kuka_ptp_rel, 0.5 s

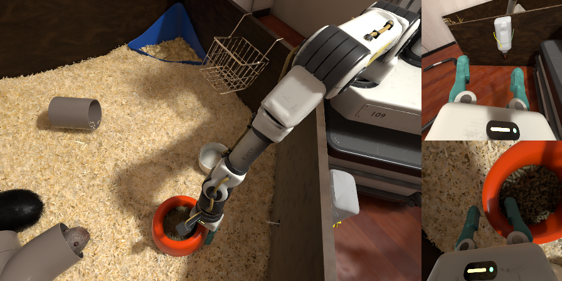R joints 32 74 -8 81 -109 -14 -83, 470 -471 78, 34 -11 -93, -30 -95 0, 43. L joints 97 81 70 133 5 40 41, 368 122 371, 26 -96 -14, -88 -17 -44, 72. Torso joints 31. Camera 641 -444 742, -58 -9 -81, -24 97 7

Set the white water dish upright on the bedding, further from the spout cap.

R: PTP_REL {A1 -0.12, A2 -4.68, A3 -0.06, A4 4.92, A5 0.34, A6 0.20, A7 -0.48}
